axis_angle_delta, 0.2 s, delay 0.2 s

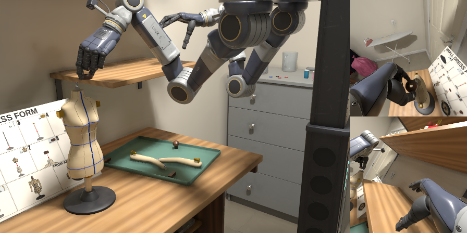R 484 -97 465, 38 55 -74, 57 49 66, 96, tips 15 -12 123, 21 106 124, 4 106 125, -13 107 122, -28 104 102. L 481 372 398, 34 7 -94, 17 -99 -1, 19, tips 15 -22 124, 15 -69 126, 6 -44 65, -10 -42 58, -21 -41 53. Base. Camera -227 1043 560, 51 -81 -30, -85 -52 -3

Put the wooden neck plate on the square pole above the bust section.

right position: 0.0 0.0 0.0
left position: 1.7 2.1 0.5; rotation: -0.13 0.08 0.99 2.8; gripper: 0.4; thumb: 0.0 -1.0 -0.2; index: 0.1 0.9 -0.2; middle: 0.0 0.0 -0.1; ring: 0.0 -0.1 -0.2; little: 0.0 -0.1 -0.2
base: 0.0 0.0 0.0
